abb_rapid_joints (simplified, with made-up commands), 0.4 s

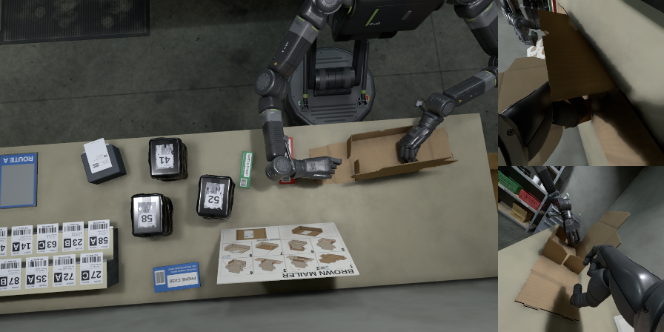R joints 59 37 -33 56 116 -92 -80, 545 -225 81, 0 51 -86, 0 86 51, 27, tips 17 18 106, 16 76 108, 6 43 74, -10 40 66, -22 39 60. L joints 59 44 -73 115 22 -49 -14, 536 101 26, 76 20 -62, -22 97 4, 0, tips 16 -42 123, 21 -54 126, 6 -52 124, -12 -50 120, -27 -51 108. Torso joints 266. Base. Camera 722 -518 1339, -15 1 -99, 7 100 0
T_ROB_R: MoveAbsJ [59.3,36.7,-33.5,56.1,116.2,-91.9,-80.4], v10, fine, tool0;
T_ROB_R: g_MoveTo 26.9;
T_ROB_R: Set_thumb [16.7,18.0,106.2];
T_ROB_R: Set_index [16.4,76.3,107.8];
T_ROB_R: Set_middle [6.0,43.4,73.9];
T_ROB_R: Set_ring [-10.1,40.3,66.1];
T_ROB_R: Set_little [-21.7,39.2,59.6];
T_ROB_L: MoveAbsJ [59.0,43.7,-73.1,114.6,21.7,-48.7,-14.0], v10, fine, tool0;
T_ROB_L: g_MoveTo 0.0;
T_ROB_L: Set_thumb [15.7,-42.0,123.0];
T_ROB_L: Set_index [21.1,-54.2,126.0];
T_ROB_L: Set_middle [5.8,-52.0,123.7];
T_ROB_L: Set_ring [-11.9,-49.7,120.3];
T_ROB_L: Set_little [-26.7,-51.4,108.0];
Set_torso [266.4];
Set_base [0.0,0.0,0.0];

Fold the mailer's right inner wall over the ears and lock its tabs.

T_ROB_R: MoveAbsJ [61.2,36.1,-32.0,44.2,117.1,-98.0,-88.3], v150, fine, tool0;
T_ROB_R: Set_thumb [16.4,17.8,105.4];
T_ROB_R: Set_index [16.4,76.4,107.8];
T_ROB_R: Set_middle [6.1,43.4,74.0];
T_ROB_R: Set_ring [-10.2,40.3,66.3];
T_ROB_R: Set_little [-21.0,39.1,59.7];
T_ROB_L: MoveAbsJ [58.6,43.4,-73.6,113.8,21.8,-48.5,-14.1], v20, fine, tool0;
T_ROB_L: Set_thumb [20.8,-80.1,99.9];
T_ROB_L: Set_index [18.5,-27.2,111.8];
T_ROB_L: Set_middle [5.2,-42.3,118.7];
T_ROB_L: Set_ring [-11.3,-48.1,119.5];
T_ROB_L: Set_little [-26.8,-51.4,108.0];
Set_base [0.0,0.1,0.0];
